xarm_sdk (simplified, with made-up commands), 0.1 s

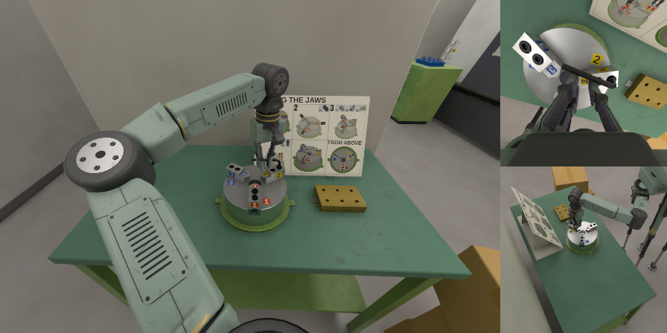R 711 84 162, -1 0 -100, 54 -84 0, 17. Base. Camera 239 20 528, 76 18 -63, 23 -97 0
arm.set_servo_cartesian([710.8, 84.3, 162.5, 179.9, 0.4, 32.7])
arm.set_gripper_position(120)
base.move(0.0, 0.0, 0.0)

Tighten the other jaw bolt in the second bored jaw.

arm.set_servo_cartesian([756.9, 89.1, 162.5, 179.9, 0.4, 42.7])
base.move(0.1, 0.0, 0.0)
